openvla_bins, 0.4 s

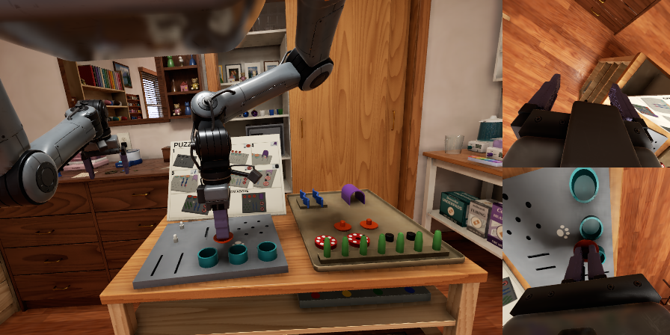R -67 150 576, 8 97 23, 5 23 -97, 12. L -484 15 829, -3 87 49, 92 -16 35, 94. Base. Camera 361, -8 -97 -23

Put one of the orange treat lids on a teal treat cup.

103 145 118 127 126 127 19 128 128 128 128 128 128 255 128 128 128
